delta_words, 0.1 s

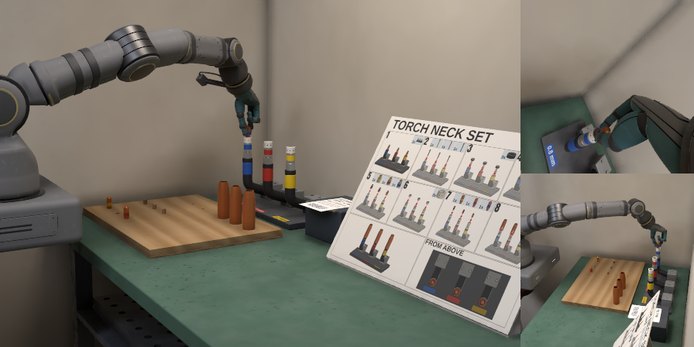R -30 203 1688, 0 100 0, 56 0 83, 1, tips 12 30 104, 14 48 106, 6 38 58. Base. Camera 396, 0 18 98, 100 -1 0

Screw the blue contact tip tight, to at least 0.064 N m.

R right 0 open 3t502496500i499504500m500500499 B500500500
